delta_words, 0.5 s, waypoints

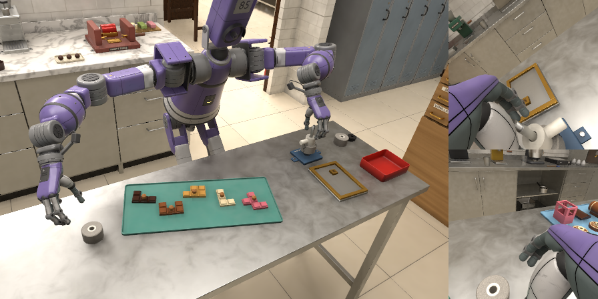R -368 738 697, 46 88 -9, -19 0 -98, 70, tips 15 4 124, 24 89 126, 7 89 125, -10 40 67. L 398 713 1148, 0 100 1, -51 -1 86, 50, tips 15 -14 124, 24 -78 126, 6 -79 125, -10 -40 66. Base. Camera 833, 4 58 81, 100 -8 0

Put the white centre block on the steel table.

R right 0t500500500i500500500m500501500r500500500 L down 31 tipaway 0 close 17t500492500i500512500m500510500r500500500 B500500500
